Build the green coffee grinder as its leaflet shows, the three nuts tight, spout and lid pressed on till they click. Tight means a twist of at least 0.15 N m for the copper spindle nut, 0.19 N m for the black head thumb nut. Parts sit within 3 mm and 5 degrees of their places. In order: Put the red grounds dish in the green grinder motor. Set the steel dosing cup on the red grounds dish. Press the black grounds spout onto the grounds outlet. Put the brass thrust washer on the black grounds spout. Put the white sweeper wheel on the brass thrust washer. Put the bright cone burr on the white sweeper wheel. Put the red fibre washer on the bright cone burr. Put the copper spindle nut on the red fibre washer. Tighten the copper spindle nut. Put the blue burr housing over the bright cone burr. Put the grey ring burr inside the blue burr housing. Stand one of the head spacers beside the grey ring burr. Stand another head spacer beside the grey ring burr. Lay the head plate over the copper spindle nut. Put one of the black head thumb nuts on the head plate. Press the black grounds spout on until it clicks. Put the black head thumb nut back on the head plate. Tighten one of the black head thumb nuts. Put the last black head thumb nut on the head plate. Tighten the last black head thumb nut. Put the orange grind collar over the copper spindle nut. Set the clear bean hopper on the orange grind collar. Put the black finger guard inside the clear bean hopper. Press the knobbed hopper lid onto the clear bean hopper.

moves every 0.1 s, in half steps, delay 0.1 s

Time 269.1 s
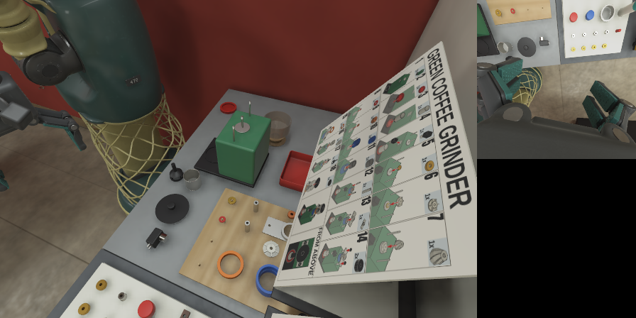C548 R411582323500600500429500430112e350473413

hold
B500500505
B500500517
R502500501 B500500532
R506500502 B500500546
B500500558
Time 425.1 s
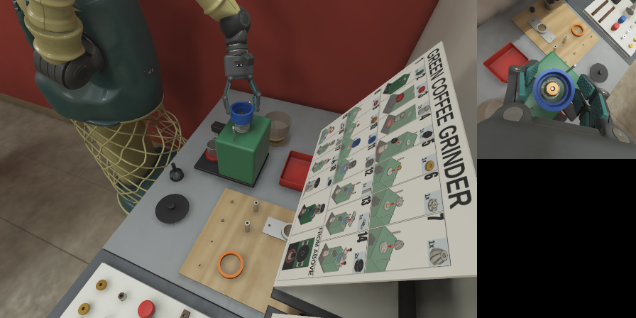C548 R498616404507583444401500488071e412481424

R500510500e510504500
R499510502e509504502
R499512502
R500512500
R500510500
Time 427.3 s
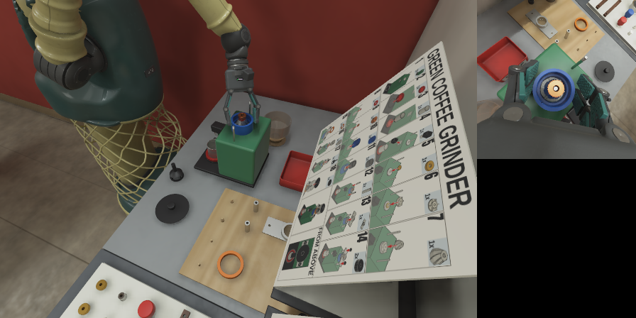C548 R498626403507583444401500488071e419485426

hold
hold
R499500502500500500514
R499500502500500500513
hold
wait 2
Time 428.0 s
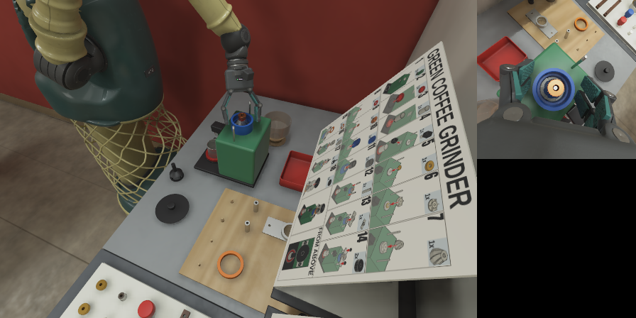C548 R497627404507583444401500488084e419485426

hold
R499482504
R500464510
R498442512e461480492
R498432509e453478485
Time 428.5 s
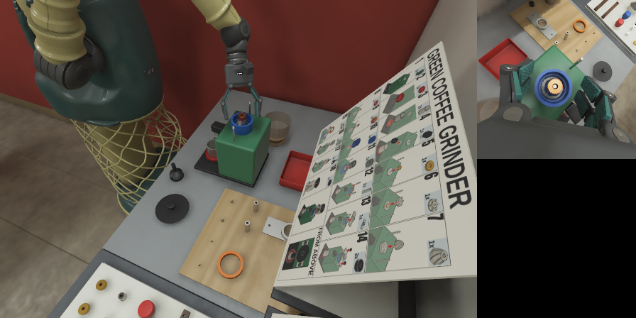C548 R497619405507583444401500488084e414482425

R499432502e454480484
R500444500e463486488
R502460501e475490493
R502474501
R500488500
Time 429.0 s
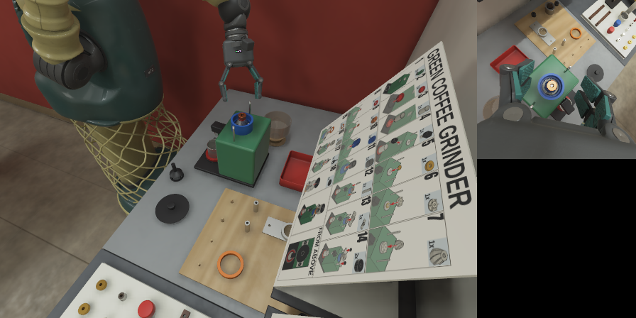C548 R497606406507583444401500488084e405478423

hold
R500500500
hold
B500500499
B500500493
B500500481
R498500499 B500500468
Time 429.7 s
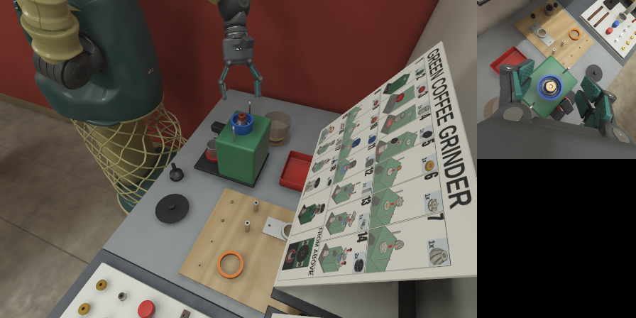C548 R496605403506582444401500490084e403478422

R497500497 B500500456
R497500497 B500500445
B500500436
R498498499 B500500430
B500500426
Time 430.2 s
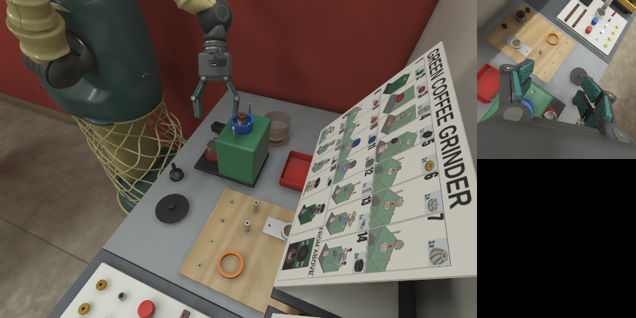C548 R474605378495583444400500509084e385478414

B500500425
B500500427
B500500431
B500500438
B500500447
